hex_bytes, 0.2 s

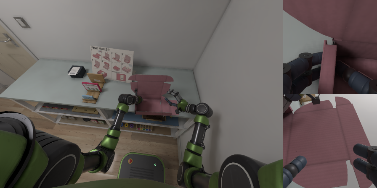R 190 606 418, -73 -2 68, 8 -100 5, 66, tips 0 -42 145, 12 41 147, -12 41 147. L -41 761 487, -4 83 55, 100 6 -2, 7, tips 0 12 144, 12 -13 146, -12 -12 145. Base. Head 7 54. Camera 1586, 0 81 58, 100 0 0

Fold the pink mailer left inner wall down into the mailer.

7608477817BC68FA847988008008008008008008008008007E68297F07D6804837FFF80080F8098007F380D8007F3807800800800800800
